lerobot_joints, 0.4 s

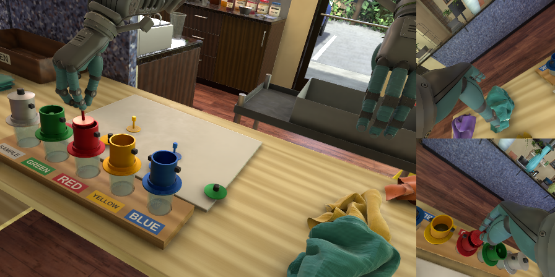R joints 35 29 -32 74 23 -61 28, 675 -290 202, 0 0 -100, 100 -9 0, 3, tips 15 37 124, 24 54 126, 6 56 125, -10 43 56. L joints 61 50 -69 104 41 -70 56, 596 206 323, 0 0 -100, -100 0 0, 96, tips 15 12 123, 21 -106 124, 4 -106 125, -13 -107 122. Torso joints 547. Camera 1085 153 471, -81 -32 -49, -44 88 15
{"right_j1.pos": 35.2, "right_j2.pos": 28.5, "right_j3.pos": -32.3, "right_j4.pos": 73.9, "right_j5.pos": 23.3, "right_j6.pos": -60.6, "right_j7.pos": 27.6, "right_grip.pos": 4, "right_thumb_x.pos": 14.7, "right_thumb_y.pos": 36.5, "right_thumb_z.pos": 124.3, "right_index_x.pos": 23.8, "right_index_y.pos": 54.2, "right_index_z.pos": 125.6, "right_middle_x.pos": 5.7, "right_middle_y.pos": 55.8, "right_middle_z.pos": 125.3, "right_ring_x.pos": -10.0, "right_ring_y.pos": 42.9, "right_ring_z.pos": 55.9, "left_j1.pos": 60.6, "left_j2.pos": 49.5, "left_j3.pos": -69.4, "left_j4.pos": 104.3, "left_j5.pos": 41.4, "left_j6.pos": -69.5, "left_j7.pos": 56.0, "left_grip.pos": 100, "left_thumb_x.pos": 15.1, "left_thumb_y.pos": 12.0, "left_thumb_z.pos": 123.1, "left_index_x.pos": 21.1, "left_index_y.pos": -105.7, "left_index_z.pos": 124.2, "left_middle_x.pos": 4.0, "left_middle_y.pos": -106.2, "left_middle_z.pos": 125.3, "left_ring_x.pos": -12.5, "left_ring_y.pos": -106.9, "left_ring_z.pos": 121.6, "t1.pos": 547.2}

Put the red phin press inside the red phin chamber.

{"right_j1.pos": 34.5, "right_j2.pos": 28.5, "right_j3.pos": -32.4, "right_j4.pos": 74.2, "right_j5.pos": 22.9, "right_j6.pos": -60.1, "right_j7.pos": 28.1, "right_grip.pos": 0, "right_thumb_x.pos": 16.9, "right_thumb_y.pos": 49.9, "right_thumb_z.pos": 119.7, "right_index_x.pos": 22.1, "right_index_y.pos": 47.5, "right_index_z.pos": 123.0, "right_middle_x.pos": 5.5, "right_middle_y.pos": 49.3, "right_middle_z.pos": 122.4, "right_ring_x.pos": -9.9, "right_ring_y.pos": 43.0, "right_ring_z.pos": 55.8, "left_j1.pos": 60.6, "left_j2.pos": 49.5, "left_j3.pos": -69.4, "left_j4.pos": 104.2, "left_j5.pos": 41.4, "left_j6.pos": -69.5, "left_j7.pos": 56.0, "left_grip.pos": 100, "left_thumb_x.pos": 15.1, "left_thumb_y.pos": 12.0, "left_thumb_z.pos": 123.1, "left_index_x.pos": 21.1, "left_index_y.pos": -105.7, "left_index_z.pos": 124.2, "left_middle_x.pos": 4.0, "left_middle_y.pos": -106.2, "left_middle_z.pos": 125.3, "left_ring_x.pos": -12.5, "left_ring_y.pos": -106.9, "left_ring_z.pos": 121.6, "t1.pos": 547.1}
